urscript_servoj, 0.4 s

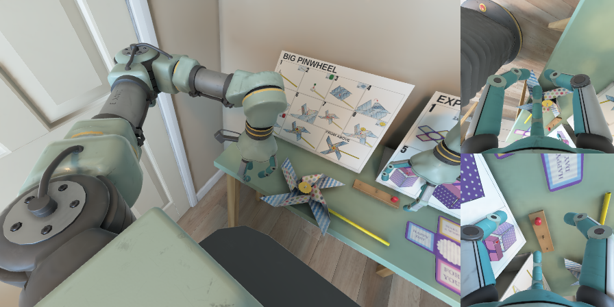R joints 91 13 -107 51 -106 92 52, 645 -134 69, 0 0 -100, -73 68 0, 99, tips 0 -62 147, 49 28 147, -47 27 146. L joints 87 51 -88 130 -127 111 100, 380 218 125, 0 0 -100, 54 84 0, 28, tips 0 22 146, 19 -11 147, -19 -11 147. Torso joints 346. Base. Camera 87 52 578, 51 43 -75, 64 -77 0
servoj([1.5799, 0.2332, -1.8680, 0.8929, -1.8558, 1.6011, 0.9081]) # right
rq_move(77) # right
set_thumb([0.000, -0.062, 0.147]) # right
set_index([0.049, 0.028, 0.147]) # right
set_middle([-0.047, 0.027, 0.146]) # right
servoj([1.5225, 0.8982, -1.5328, 2.2724, -2.2241, 1.9379, 1.7486]) # left
rq_move(205) # left
set_thumb([0.000, 0.022, 0.146]) # left
set_index([0.019, -0.011, 0.147]) # left
set_middle([-0.019, -0.011, 0.147]) # left
set_torso([0.346])
set_base([0.000, 0.000, 0.0000])

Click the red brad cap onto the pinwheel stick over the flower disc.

servoj([1.5644, 0.2304, -1.8670, 0.8906, -1.8594, 1.5869, 0.9164]) # right
rq_move(133) # right
set_thumb([0.000, -0.049, 0.147]) # right
set_index([0.033, 0.019, 0.147]) # right
set_middle([-0.031, 0.018, 0.146]) # right
set_base([0.000, 0.000, 0.0005])
